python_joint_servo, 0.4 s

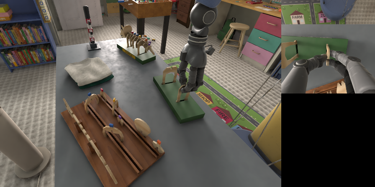R joints 107 33 -120 122 -61 2 80, 627 -104 109, 2 7 -100, -9 99 7, 0, tips 0 -13 176, 15 10 178, -15 10 178. Torso joints 664. Camera 913 324 500, -17 -72 -67, -98 21 2
arm.servo_j([1.876, 0.574, -2.090, 2.122, -1.069, 0.030, 1.400])
arm.gripper.move(0.000)
arm.move_thumb(0.000, -0.013, 0.176)
arm.move_index(0.015, 0.010, 0.178)
arm.move_middle(-0.015, 0.010, 0.178)
torso.move(0.664)

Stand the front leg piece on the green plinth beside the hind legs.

arm.servo_j([1.873, 0.573, -2.092, 2.121, -1.068, 0.028, 1.400])
arm.gripper.move(0.010)
arm.move_thumb(0.000, -0.018, 0.176)
arm.move_index(0.015, 0.016, 0.178)
arm.move_middle(-0.015, 0.016, 0.178)
